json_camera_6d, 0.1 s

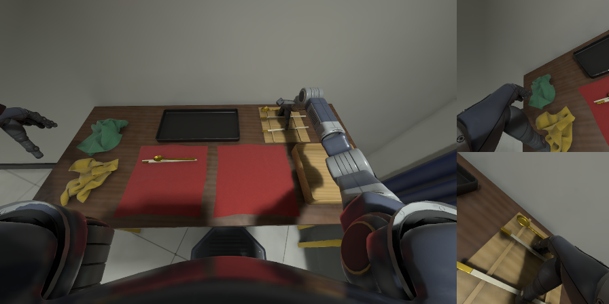R 293 -168 815, 0 64 77, -6 -77 64, 96, tips 15 -12 123, 21 104 125, 4 106 126, -13 107 122, -28 104 102. L -548 -41 454, 0 54 84, 29 80 -52, 96, tips 15 12 123, 21 -106 124, 4 -106 125, -13 -107 122, -28 -104 102. Base. Head 0 57. Camera 624, 0 -54 -84
{"right": {"position": [0.293, -0.168, 0.815], "rotation": [-0.998, 0.051, -0.041, -0.065, -0.769, 0.636], "gripper": 0.096, "thumb": [0.015, -0.012, 0.123], "index": [0.021, 0.104, 0.125], "middle": [0.004, 0.106, 0.126], "ring": [-0.013, 0.107, 0.122], "little": [-0.028, 0.104, 0.102]}, "left": {"position": [-0.548, -0.041, 0.454], "rotation": [0.956, -0.248, 0.159, 0.294, 0.803, -0.518], "gripper": 0.096, "thumb": [0.015, 0.012, 0.123], "index": [0.021, -0.106, 0.124], "middle": [0.004, -0.106, 0.125], "ring": [-0.013, -0.107, 0.122], "little": [-0.028, -0.104, 0.102]}, "base": [0.000, 0.000, 0.000], "head": [0.002, 0.999]}

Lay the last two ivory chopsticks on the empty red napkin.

{"right": {"position": [0.293, -0.163, 0.817], "rotation": [-0.997, 0.060, -0.043, -0.074, -0.790, 0.609], "gripper": 0.096, "thumb": [0.015, -0.012, 0.123], "index": [0.021, 0.105, 0.125], "middle": [0.004, 0.106, 0.126], "ring": [-0.013, 0.106, 0.122], "little": [-0.027, 0.104, 0.102]}, "left": {"position": [-0.548, -0.041, 0.454], "rotation": [0.956, -0.248, 0.159, 0.294, 0.803, -0.518], "gripper": 0.096, "thumb": [0.015, 0.012, 0.123], "index": [0.021, -0.106, 0.124], "middle": [0.004, -0.106, 0.125], "ring": [-0.013, -0.107, 0.122], "little": [-0.028, -0.104, 0.102]}, "base": [0.000, 0.000, 0.000], "head": [0.002, 0.998]}
